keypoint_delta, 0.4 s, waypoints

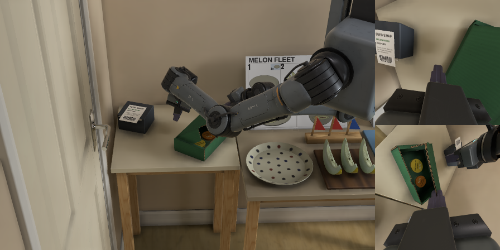R 132 1116 1642, -64 64 42, -54 -77 35, 2. L -45 1174 1678, -17 96 24, 91 24 -32, 0. Base. Camera 1289, 0 59 81, 100 0 0

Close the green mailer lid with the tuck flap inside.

R500500500498498501503505498 L512541550535504481538510489 B500500500
